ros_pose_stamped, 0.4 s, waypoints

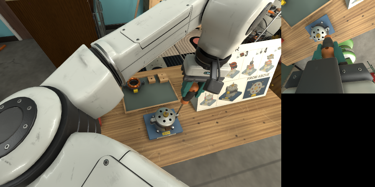R 697 -18 263, -2 1 -100, -27 -96 0, 31. Base. Head -12 56. Camera 512 181 578, 55 -11 -83, -20 -98 0
pose: {position: {x: 0.6972, y: -0.0182, z: 0.2625}, orientation: {x: -0.991, y: 0.137, z: 0.009, w: 0.003}}
gripper: {position: 0.0309}
base: {forward: 0.0000, left: 0.0000, turn_left: 0.000}
head: {pan: -0.204, tilt: 0.973}

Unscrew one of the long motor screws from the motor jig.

pose: {position: {x: 0.6971, y: -0.0203, z: 0.2612}, orientation: {x: -0.953, y: -0.302, z: 0.009, w: -0.003}}
gripper: {position: 0.0003}
head: {pan: -0.203, tilt: 0.973}
